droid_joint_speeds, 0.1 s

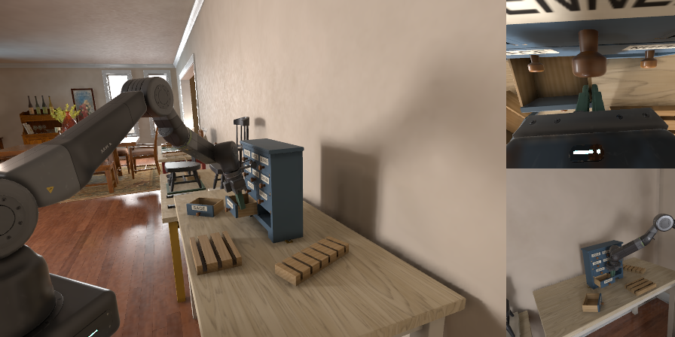R joints -91 73 44 -11 55 53, 147 740 879, 15 16 -98, 69 -72 -1, 5. Torso joints 536. Base. Camera 586 -192 1252, -37 90 -21, 93 37 -4

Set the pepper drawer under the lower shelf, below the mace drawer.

[0.00, 0.10, -0.12, -0.19, -0.07, 0.32, 1.00, 0.000, 0.000, 0.000, 0.00]
